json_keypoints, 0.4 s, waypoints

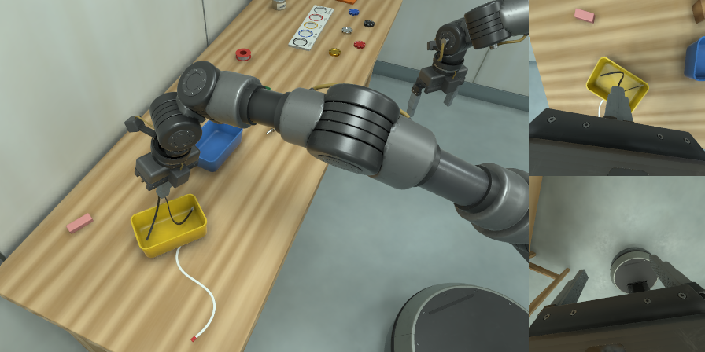R 520 87 76, 0 0 -100, 0 -100 0, 110. L 435 819 143, 16 25 -96, 41 -90 -16, 0. Camera -111 812 792, 60 -23 -77, -36 -93 0
{"right": {"points": [520.0, 87.6, 196.1, 519.9, 152.4, 76.0, 519.9, 22.4, 76.2]}, "left": {"points": [415.2, 788.9, 257.5, 438.8, 809.6, 141.2, 430.6, 827.6, 144.5]}}

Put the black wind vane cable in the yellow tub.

{"right": {"points": [519.9, 87.5, 196.3, 519.9, 152.3, 76.3, 519.9, 22.3, 76.4]}, "left": {"points": [414.8, 798.2, 218.1, 431.1, 811.2, 99.4, 432.0, 831.1, 103.5]}}
